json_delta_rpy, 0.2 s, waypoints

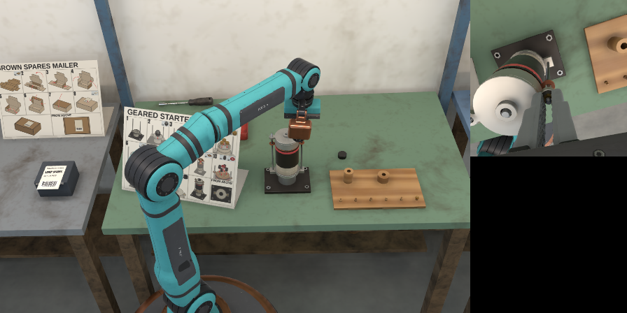R 264 -490 229, 0 0 -100, -44 -90 1, 9. Base. Camera -961 81 1391, 71 -20 -68, -33 -94 -7

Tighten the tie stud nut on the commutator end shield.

{"arm": {"position": {"x": 0.3, "y": 0.1, "z": 0.8}, "rotation": {"roll": 0.5, "pitch": 0.0, "yaw": -28.0}, "grip": 0.00}, "base": {"forward": 0.1, "left": 0.1, "turn_left": 0.0}}
